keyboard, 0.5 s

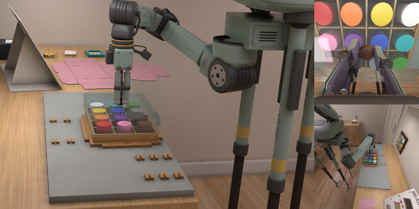R -81 451 1474, 0 100 -1, -22 1 97, 24. Base. Camera 576, 2 30 95, 100 -6 0

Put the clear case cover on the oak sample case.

> f12 x24
